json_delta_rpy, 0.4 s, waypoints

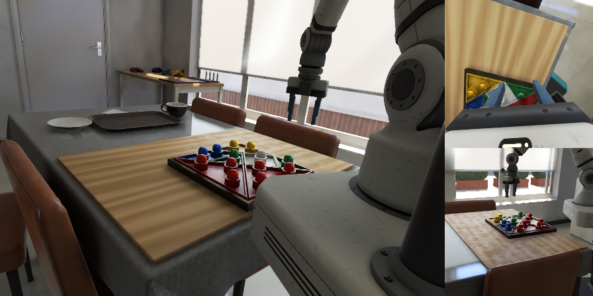R 516 -116 155, 0 0 -100, -71 -70 0, 60. Camera -200 398 321, 89 -33 -32, -32 -94 9

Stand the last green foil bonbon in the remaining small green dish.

{"done": true}
